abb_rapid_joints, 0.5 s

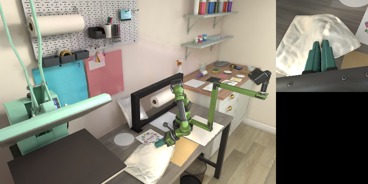R joints -9 34 31 103 -98 91 -74, 442 92 894, 41 -65 -64, -85 -53 0, 7. Camera 1216 735 1721, -63 -66 -41, -71 70 -2
MoveAbsJ [-9.4,34.1,30.8,103.5,-97.6,91.0,-73.9], vmax, fine, tool0;
g_MoveTo 6.8;

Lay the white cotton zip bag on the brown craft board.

MoveAbsJ [-12.1,22.9,37.6,113.4,-91.5,97.4,-72.9], vmax, fine, tool0;
g_MoveTo 6.5;
